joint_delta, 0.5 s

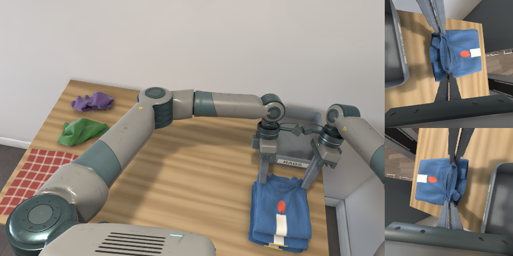R joints 85 23 -100 66 -72 99 -66, 624 -190 83, -46 -3 -89, 84 30 -45, 4. L joints 74 12 -82 76 101 -87 -6, 570 -59 80, -38 -26 -89, -84 -30 45, 4. Torso joints 714. Base. Camera 74 -49 961, 51 27 -81, 50 -86 2

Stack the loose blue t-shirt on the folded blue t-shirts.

R472386476264519620400498 L477465528344574434395498 B500500500
